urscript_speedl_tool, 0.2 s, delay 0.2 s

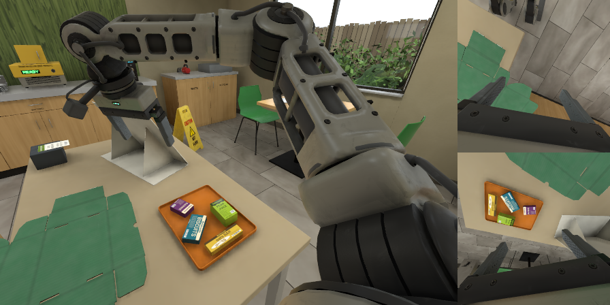R -191 182 419, 11 94 33, -95 0 31, 110. L -437 234 -18, 0 100 0, -62 0 -79, 110. Base. Head -52 28. Camera 1259, 0 47 88, 100 0 0

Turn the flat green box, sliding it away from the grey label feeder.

speedl(in_tool([0.002, 0.002, 0.000, 0.00, 0.00, 0.00]), a=5) # right
rq_move(0) # right
speedl(in_tool([0.002, 0.004, 0.000, 0.00, 0.00, 0.00]), a=5) # left
rq_move(0) # left
set_base([0.001, 0.000, -0.19])
set_head([0.00, 0.00])
